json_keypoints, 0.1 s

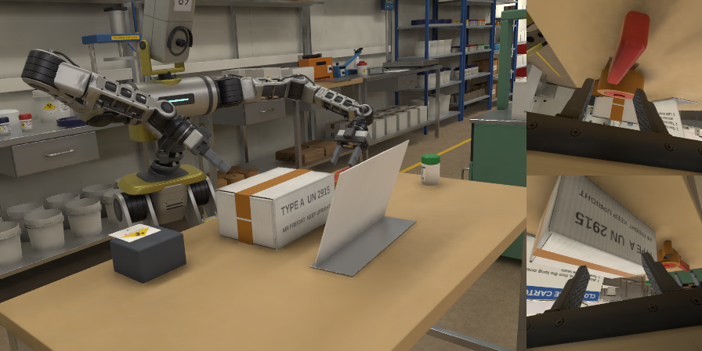R 404 -22 163, 40 58 -71, -91 37 -20, 73. L 330 472 74, 22 -73 -64, 96 29 0, 56. Base. Camera 1532 -648 455, -81 54 -24, 57 82 -7
{"right": {"points": [356.6, -91.5, 248.3, 446.4, -39.6, 172.1, 362.2, -5.0, 153.1]}, "left": {"points": [302.6, 559.6, 151.0, 365.8, 482.7, 74.1, 293.3, 460.6, 73.9]}, "base": [0.0, 0.0, 0.000]}

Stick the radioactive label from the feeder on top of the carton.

{"right": {"points": [368.9, -140.8, 254.7, 457.8, -95.4, 173.4, 372.3, -69.5, 147.7]}, "left": {"points": [302.3, 562.9, 160.2, 365.4, 485.8, 83.2, 292.8, 463.8, 83.2]}, "base": [0.0, 0.1, 0.000]}
